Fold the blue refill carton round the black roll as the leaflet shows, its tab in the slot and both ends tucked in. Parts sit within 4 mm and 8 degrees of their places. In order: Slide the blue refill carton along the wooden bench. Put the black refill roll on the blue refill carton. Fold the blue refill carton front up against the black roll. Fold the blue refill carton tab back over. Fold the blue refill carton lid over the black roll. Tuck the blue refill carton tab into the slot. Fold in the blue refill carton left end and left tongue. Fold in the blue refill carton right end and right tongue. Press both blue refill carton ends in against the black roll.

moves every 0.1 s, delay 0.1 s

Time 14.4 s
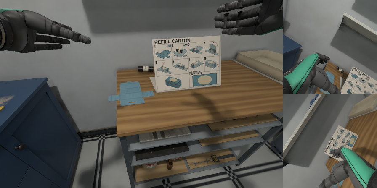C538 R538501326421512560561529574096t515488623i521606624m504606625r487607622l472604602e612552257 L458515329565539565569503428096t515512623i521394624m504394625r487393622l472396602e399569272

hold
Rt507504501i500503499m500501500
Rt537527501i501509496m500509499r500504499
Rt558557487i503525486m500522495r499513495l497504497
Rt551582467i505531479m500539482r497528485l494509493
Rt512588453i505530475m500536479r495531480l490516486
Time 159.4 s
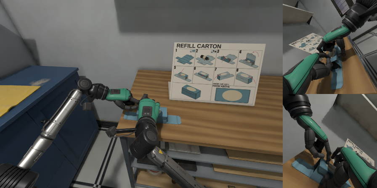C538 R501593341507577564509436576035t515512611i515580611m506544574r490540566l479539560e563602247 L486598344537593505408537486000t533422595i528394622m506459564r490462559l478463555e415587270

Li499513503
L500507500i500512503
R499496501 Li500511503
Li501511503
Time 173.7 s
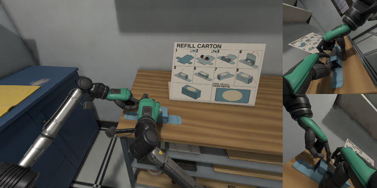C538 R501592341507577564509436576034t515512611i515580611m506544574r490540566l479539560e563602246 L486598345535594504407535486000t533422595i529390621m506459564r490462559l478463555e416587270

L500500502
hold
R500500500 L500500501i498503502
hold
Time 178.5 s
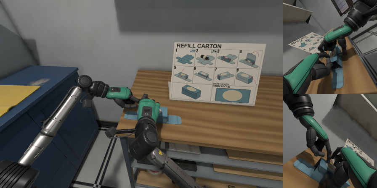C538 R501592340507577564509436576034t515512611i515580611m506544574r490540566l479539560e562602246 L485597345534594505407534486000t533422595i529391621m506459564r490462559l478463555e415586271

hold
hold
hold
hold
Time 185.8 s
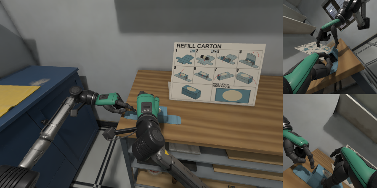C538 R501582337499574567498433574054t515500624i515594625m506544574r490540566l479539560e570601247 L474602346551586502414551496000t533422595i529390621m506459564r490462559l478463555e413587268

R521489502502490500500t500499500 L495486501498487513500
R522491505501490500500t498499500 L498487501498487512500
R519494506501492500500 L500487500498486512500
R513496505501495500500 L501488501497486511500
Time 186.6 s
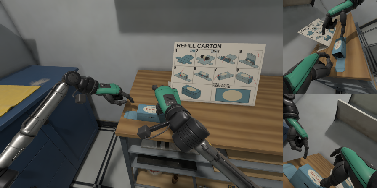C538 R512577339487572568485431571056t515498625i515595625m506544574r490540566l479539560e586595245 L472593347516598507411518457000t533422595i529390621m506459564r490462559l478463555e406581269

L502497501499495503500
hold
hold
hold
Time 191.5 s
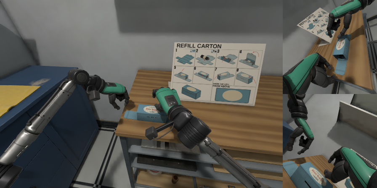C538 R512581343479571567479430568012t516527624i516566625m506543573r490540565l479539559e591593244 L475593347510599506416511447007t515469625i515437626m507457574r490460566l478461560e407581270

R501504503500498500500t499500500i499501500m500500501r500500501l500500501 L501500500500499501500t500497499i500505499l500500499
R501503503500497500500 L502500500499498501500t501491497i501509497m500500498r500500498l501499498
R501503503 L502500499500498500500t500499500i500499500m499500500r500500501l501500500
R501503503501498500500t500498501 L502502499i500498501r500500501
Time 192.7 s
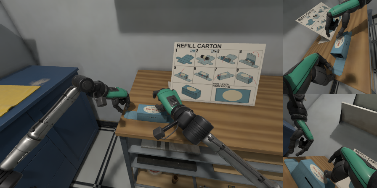C538 R512584346474571566474429566014t515526625i515567625m506543575r490540566l479539560e594591244 L477599347508599506420510441003t515466625i516441626m506456574r490460566l479461560e407583268

hold
hold
hold
R500503500 L502505500
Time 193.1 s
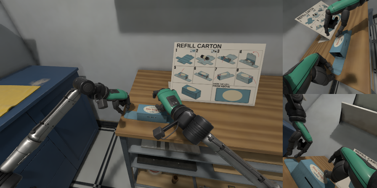C538 R512584346474571566474429566014t515526625i515567625m506543575r490540566l479539560e594591244 L477600347508599506420510441003t515466625i516441626m506456574r490460566l479461560e407584267

R500507500 L503510500
R500510502 L502510499
R500510503 L502506499
R500508503 L503504500
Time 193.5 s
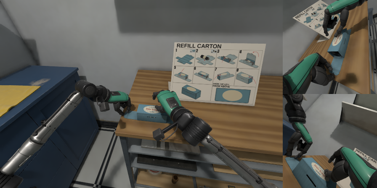C538 R512587346474570566474429565010t515530624i515567625m506543575r490540566l479539560e593592243 L478603347508599506420511441002t514466625i516441626m506456574r490460566l479461560e408585267

R500505503500500500500t500495501 L506504500t501500500
Rt500493501 L508505500
R501504502t500492501 L508505499
Rt500491502 Lt503499500
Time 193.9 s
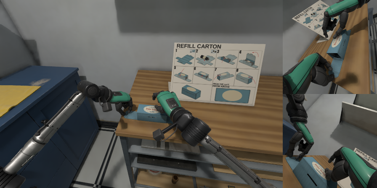C538 R512588347473570566474429565009t515531623i515567625m506543575r490540566l479539560e593592243 L480603347508599506420510441004t512468625i516441626m506456574r490460566l479461560e409585268

Rt500489502 L503505500t505498500
Rt500488502 Lt506497500
Rt500487502 Lt507496499
Rt499487502 L503505500499500500500
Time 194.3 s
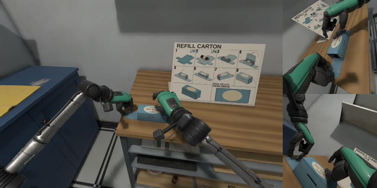C538 R513587347473570566474429565010t516530623i515567625m506543575r490540566l479539560e593592243 L480603347508599506420510441005t512468625i516441626m506456574r490460566l479461560e409585268

Rt499486502 L503503500495500506500t508495499
L505501501490500512500t508494499
Rt499485502 L506499502488499515500t508495499
Rt499485503 L505499501488499515500t508494499i499499500
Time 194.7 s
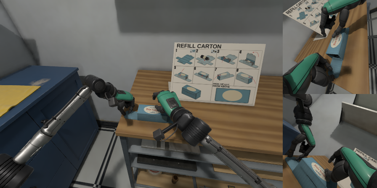C538 R513587347473570566474428565011t515529623i515567625m506543575r490540566l479539560e593592243 L481603347493600495420492441004t513468624i516442625m506456574r490460566l479461560e414581275

Rt499484503 L503499501492500511500t508493499
L503498500496500505500i499498500
Rt499484502 L503496499502500496500t507494499
Rt499483501 L502495498507500489500i500499500
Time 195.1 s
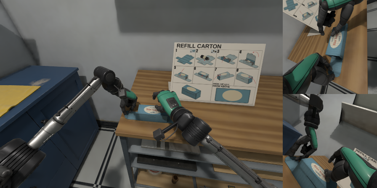C538 R513587347473570566474428565012t515528624i515567625m506543575r490540566l479539560e593592243 L481602347486598490421482441003t516466625i516440625m506456574r490460566l479461560e417578279

L502495497510500485500
Rt499482501 L502497497511500484500
Rt499482502 L502498497511500484500t503497499
L500498498512499485500t500499500
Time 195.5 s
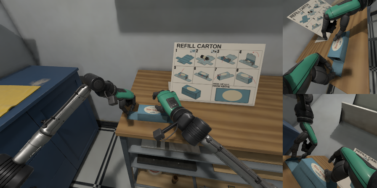C538 R512587347473570566474428565012t515528624i515567625m506543575r490540566l479539560e593592243 L483600346510599507420513441000t521462624i516440625m506456574r490460566l479461560e411584270

Rt499482502 L497495498512499485500t499500500
Rt499481502 L495493498512498484500t498501500
L490496499512497484500t497502500
L486500500511496485500t497502500
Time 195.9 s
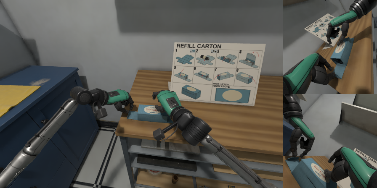C538 R512587347473570567474428565013t515528625i515567625m506543575r490540566l479539560e593592243 L481597346529593523427537443000t519463624i516440625m506456574r490460566l479461560e405589257

Rt499480501 L485505501511494485500t497502500
L486510500512493486500t498502500
L490511499512493487500
L495510499511494488500
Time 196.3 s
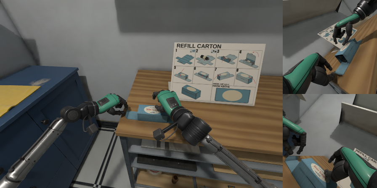C538 R513587347473570567474428565013t515527624i515567625m506543575r490540566l479539560e593592243 L476600346544580542442560445002t516466624i516440625m506456574r490460566l479461560e403594242

Rt499480501 L498506499507496492500
Rt499479501 L499503500503498497500
hold
hold
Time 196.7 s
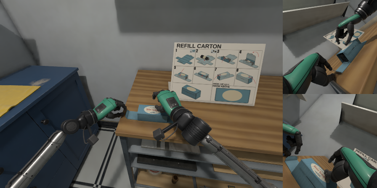C538 R512587347473570567474428565013t515527624i515567625m506543575r490540566l479539560e593592243 L476601346548573549449568447003t516466624i516440625m506456574r490460566l479461560e404596237

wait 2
L506503498505496495500
Rt500479501 L510505496509492491500
L510504496507490494500
Rt500478501 L508499498503489498500
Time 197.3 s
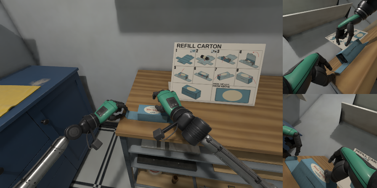C538 R513587347473570567474428565013t515527624i515567625m506543575r490540566l479539560e593592243 L478602345549566558458576450002t515465624i516440625m506456574r490460566l479461560e410600231

Rt499478501 L506494499501490499500t500501501
L505490499500492500500t500501501
L506488500500493500500t500500501
L507486500500493500500e533509493
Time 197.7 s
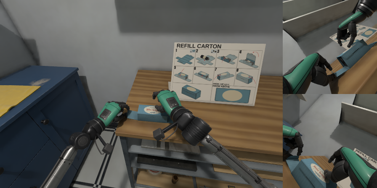C538 R512587347473570567474428565014t515526624i515567625m506543575r490540566l479539560e593592243 L480599345541564565466577446004t515467625i516440625m506456574r490460566l479461560e425607225

Rt499479501 L509486499e520504498
L511488499e508501503
L513489499e503501506
L511491499t501499499e499500506
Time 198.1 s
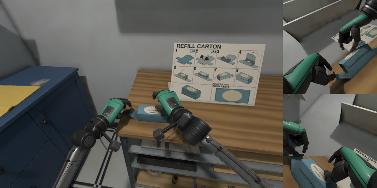C538 R513587347473570567474428565014t515526624i515567625m506543575r490540566l479539560e593592244 L484593345538564567468577444003t514466625i516440625m506456574r490460566l479461560e431608226

L501497501e488498505
L489504503e479495502
Rt499480501 L481512503e474493499
L480517503t500501500e473492497
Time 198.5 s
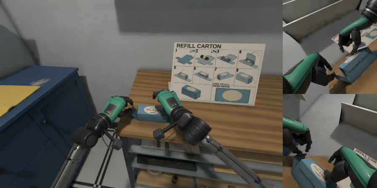C538 R512587347473570567474428565014t515526624i515567625m506543575r490540566l479539560e593592243 L483593345538564567468577444002t515465624i516440625m506456574r490460566l479461560e423606227

L486520503e480493497
L494520502e489496497
L504513498500499500500e501500496
Rt499481502 L511506495e510504495
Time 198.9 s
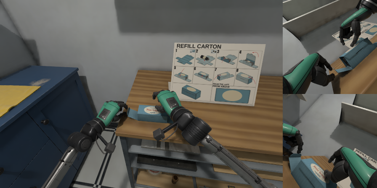C538 R513587347473570567474428565014t515526624i515567625m506543575r490540566l479539560e593592243 L478601345538564567468577444003t515466624i516440625m506456574r490460566l479461560e418604225

L513495496e515505497
L511489498t500503500i499497500e516505500
L510485500i499496500e515505503
Re502499500 L509485501i500497500e514504504
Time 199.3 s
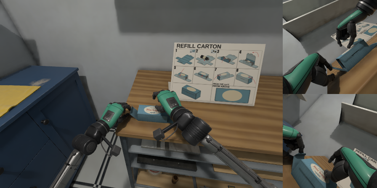C538 R512587347473570567474428565014t515526624i515567625m506543575r490540566l479539560e593592244 L483598344537564567469577444005t515468624i515439625m506456574r490460566l479461560e425607225

L508488501e512503504
L507493501e509502502
Rt499481501 L506499500e507501500
L506504500e505501499
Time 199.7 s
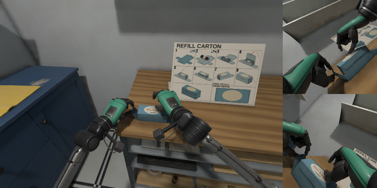C538 R512586347473570567474428565014t515526625i515567625m506543575r490540566l479539560e593591244 L486593344537564567469577444007t515469624i516437625m506456574r490460566l479461560e429607226

L506507499e503501498
L506509500e503501498
Rt499481501 L505507500e502500499
L505505500e500500501
